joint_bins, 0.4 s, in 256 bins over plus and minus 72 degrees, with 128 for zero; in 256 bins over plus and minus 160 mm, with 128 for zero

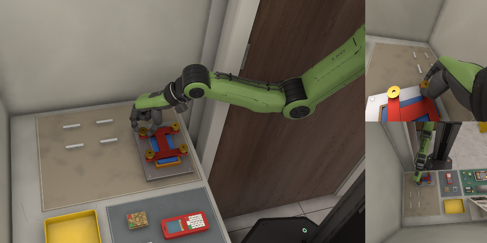R joints 20 7 86 -67 31, 619 -215 880, 12 19 -97, 89 -45 2, 11, tips 15 29 124, 16 66 126, 7 45 63, -10 43 56. Torso joints 773. Base. Camera 670 477 1706, -15 -65 -74, -99 10 11

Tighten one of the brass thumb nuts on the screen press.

132 125 125 126 73 52 128 123 128 127 133 128 128 127 133 128 126 133 128 128 128 128
